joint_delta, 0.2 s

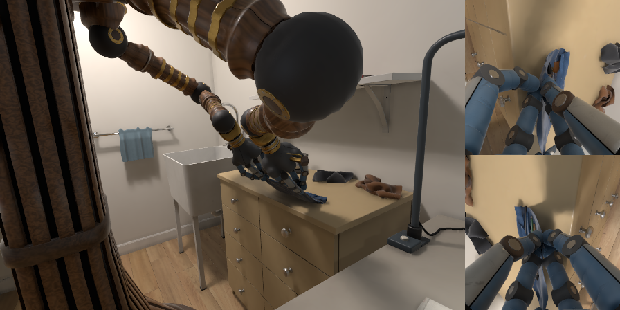R joints 76 59 -129 129 7 -72 -61, 553 -230 232, 58 0 -81, -57 71 -41, 1, tips 0 -10 182, 12 0 183, 1 10 184, -11 -2 184. L joints 21 68 -122 117 21 -87 -22, 554 -35 232, 58 0 -82, 58 70 41, 0, tips 0 9 183, 19 0 172, 4 -8 183, -11 0 184. Torso joints 463. Base. Camera 0 -781 494, 48 86 -18, 86 -50 -7

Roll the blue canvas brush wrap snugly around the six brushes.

R517494471498460515512499t500515492i481500490m498479489r521502490 L492492482498474490520500t500479489i500500500m496526486r527500485
